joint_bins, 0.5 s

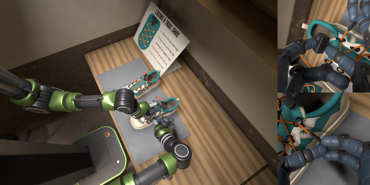R joints 1 7 78 60 -93 32, 552 -60 91, 44 51 -74, 67 -74 -11, 0, tips 0 -3 128, 12 5 131, -12 4 130. L joints -29 -4 104 5 -77 34, 543 2 155, 84 -12 -53, -54 -26 -80, 0, tips 0 11 146, 12 -17 146, -12 22 98. Torso joints 743. Base. Camera 361 -136 800, 19 37 -91, 89 -45 0

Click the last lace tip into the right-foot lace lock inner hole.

106 99 178 72 171 149 0 128 128 128 128 128 128 128 128 128 135 134 130 142 118 126 0 128 128 128 128 128 128 128 128 128 128 128 128 128
